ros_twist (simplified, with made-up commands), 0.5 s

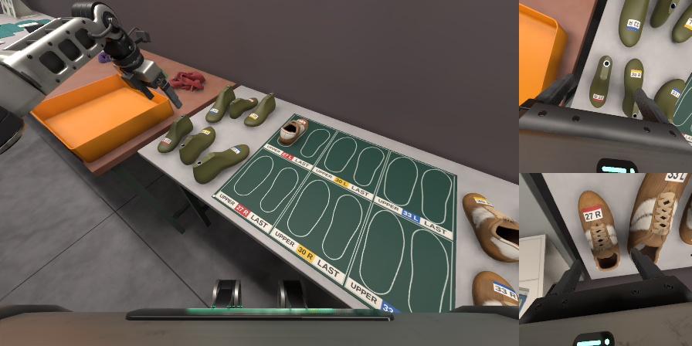R 178 -785 97, 25 -14 -96, 50 87 0, 88. L 634 307 153, 26 -13 -96, -43 -90 0, 110. Base. Head 0 53. Camera 115 0 448, 61 0 -80, 0 -100 0

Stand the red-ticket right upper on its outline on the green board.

right_twist: {linear: {x: -0.004, y: -0.006, z: 0.000}, angular: {x: 0.00, y: 0.00, z: -0.02}}
right_gripper: {position: 0.088}
left_twist: {linear: {x: 0.000, y: 0.000, z: 0.000}, angular: {x: 0.00, y: 0.00, z: 0.00}}
left_gripper: {position: 0.110}
cmd_vel: {linear: {x: 0.000, y: 0.000}, angular: {z: 0.000}}
head: {pan: 0.00, tilt: 0.00}
